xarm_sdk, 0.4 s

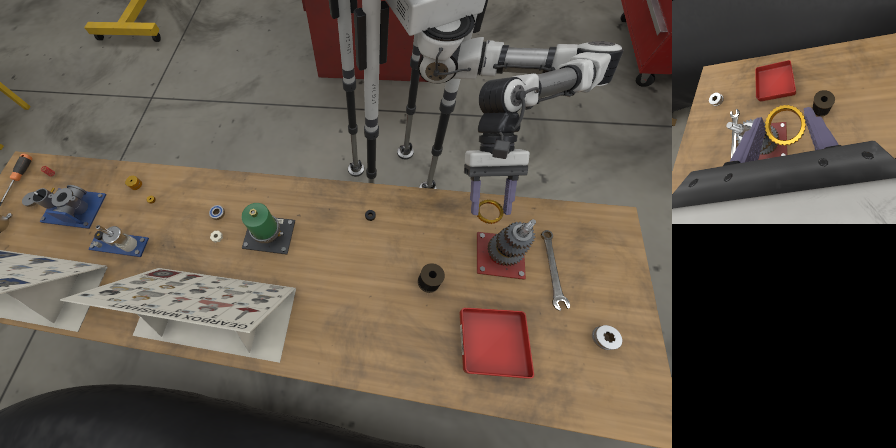R 710 -113 1037, 69 -26 -68, -36 -93 -1, 55. Base. Camera 943 -468 1715, -43 5 -90, 32 94 -10
arm.set_servo_cartesian([710.3, -113.2, 1037.4, -179.3, -47.5, -21.4])
arm.set_gripper_position(424)
base.move(0.0, 0.0, 0.0)

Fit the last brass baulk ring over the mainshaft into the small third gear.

arm.set_servo_cartesian([742.8, -48.0, 1052.0, -179.3, -47.6, -14.3])
arm.set_gripper_position(346)
